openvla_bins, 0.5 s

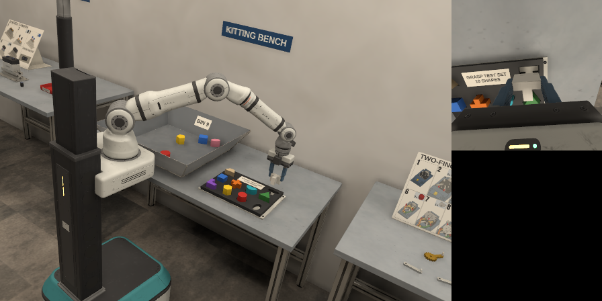R 233 118 1749, -14 89 44, 83 35 -44, 49. Base. Camera 945, 13 -89 -44

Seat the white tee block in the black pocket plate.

128 155 138 129 127 128 90 128 128 128
